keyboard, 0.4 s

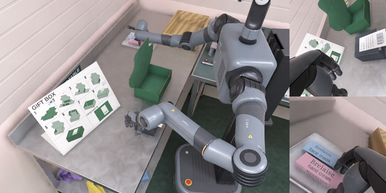R -27 1053 1516, -14 99 2, 36 3 93, 46, tips 17 16 123, 26 78 125, 6 78 124, -15 78 121. L -44 890 620, -25 97 -9, 31 -1 -95, 31, tips 17 -23 124, 26 -70 125, 6 -70 124, -15 -70 121. Base. Camera 1099, 0 74 67, 100 0 0

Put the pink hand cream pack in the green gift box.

R> d1 f17
